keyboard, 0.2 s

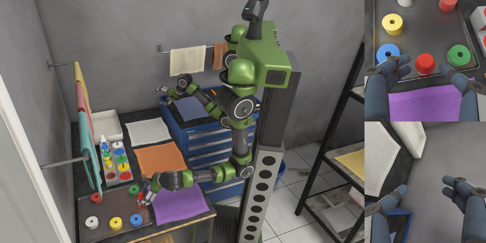R -148 873 1512, -86 37 35, -35 -93 14, 60, tips 0 -39 146, 12 38 147, -12 38 147. L -186 1032 841, -64 77 -7, -11 0 99, 50, tips 0 34 145, 12 -33 146, -12 -33 146. Base. Camera 1104, 0 58 82, 100 0 0

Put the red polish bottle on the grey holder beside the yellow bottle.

R> x1 L> a2 f5 thumb 0 1 0 index 0 0 1 middle 0 -1 0
